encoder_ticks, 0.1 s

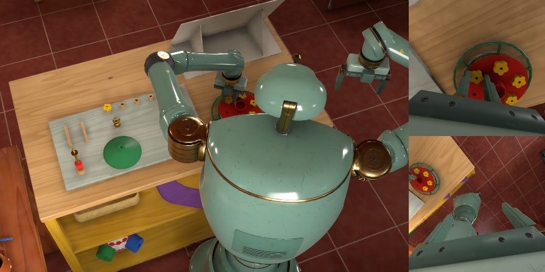R joints 123 57 -82 126 -110 133 -155, 338 -233 1171, 0 -1 -100, 0 -100 1, 110. L joints 89 29 -109 89 105 -79 76, 498 148 833, 1 0 -100, -15 -99 0, 28. Torso joints 325. Camera -683 128 2393, 54 5 -84, 12 -99 2
3447,2701,1118,3486,801,3560,285,110,3064,2378,813,3056,3243,1144,2917,28,325

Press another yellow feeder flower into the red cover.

3448,2698,1116,3481,800,3561,282,110,3052,2375,812,3044,3235,1152,2908,0,324
